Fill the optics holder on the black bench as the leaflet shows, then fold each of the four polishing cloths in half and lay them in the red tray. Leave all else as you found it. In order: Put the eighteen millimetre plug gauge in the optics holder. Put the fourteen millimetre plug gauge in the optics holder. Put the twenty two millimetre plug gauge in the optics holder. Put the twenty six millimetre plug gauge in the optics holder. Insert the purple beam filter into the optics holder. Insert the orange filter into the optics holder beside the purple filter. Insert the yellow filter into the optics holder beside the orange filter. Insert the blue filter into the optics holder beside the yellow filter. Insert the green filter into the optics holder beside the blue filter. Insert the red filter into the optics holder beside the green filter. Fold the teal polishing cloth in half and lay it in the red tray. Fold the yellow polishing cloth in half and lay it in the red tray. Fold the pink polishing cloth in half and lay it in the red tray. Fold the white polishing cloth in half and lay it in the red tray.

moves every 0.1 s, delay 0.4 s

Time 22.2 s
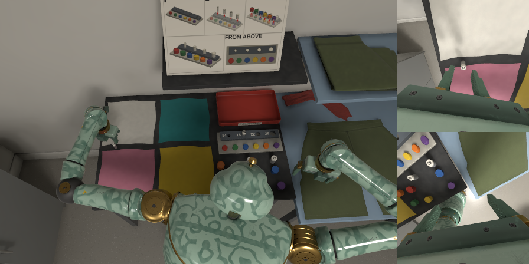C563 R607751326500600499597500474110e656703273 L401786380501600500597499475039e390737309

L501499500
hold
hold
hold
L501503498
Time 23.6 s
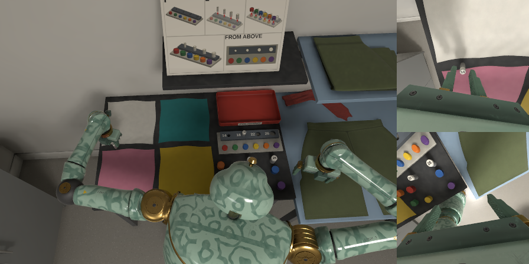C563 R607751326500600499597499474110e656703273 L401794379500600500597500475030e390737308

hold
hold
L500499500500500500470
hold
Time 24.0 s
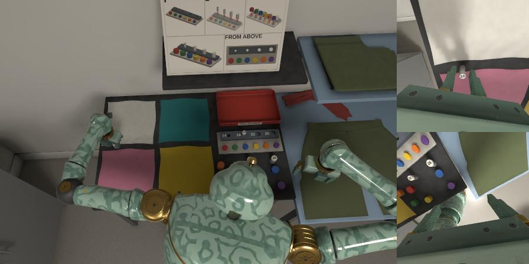C563 R607751326500600499597500474110e656703273 L401797379500600500597500475030e390737308

hold
hold
hold
hold
L503491500
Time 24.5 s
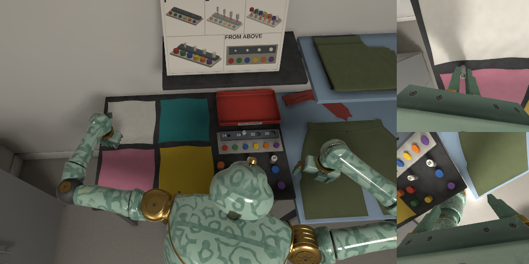C563 R607751326500600499597499474110e656703273 L401797379500600500597500475013e390737308

L507481500
L513474500
L518474500
L524482501500500500500
L529492501
L535497502
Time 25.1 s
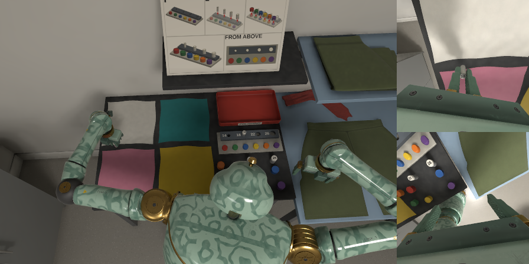C563 R607751326500600499597499474110e656703273 L403792379500600500597500475013e390737308

L538498503
L542498503
L545498503
L547498504
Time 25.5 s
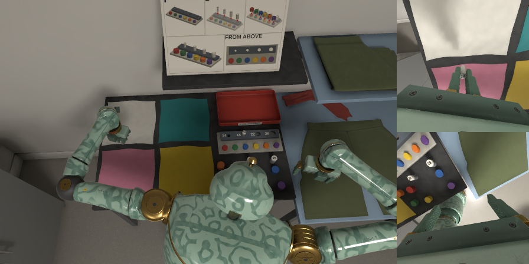C563 R607751326500600499597499474110e656703273 L414786380500600500597500475013e391735311

L549498504
L552498505e514491535
L553498505e519490537
L552498505e523488538
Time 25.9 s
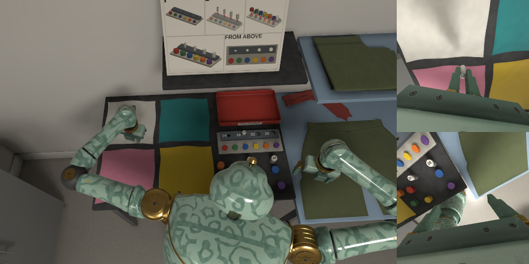C563 R607751326500600499597499474110e656703273 L432785382499600500597501475013e393733319

L553499505
L554499506
L554499505
L553499506
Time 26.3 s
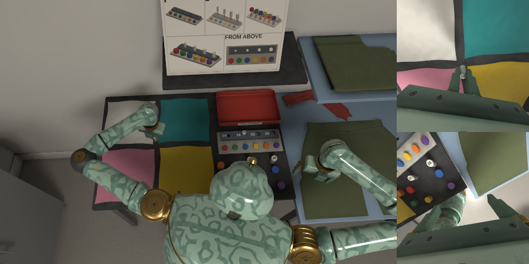C563 R607751326500600499597499474110e656702273 L454785384499600500597501475013e399730334

L552499506
L551499506
L550499506
L548500506
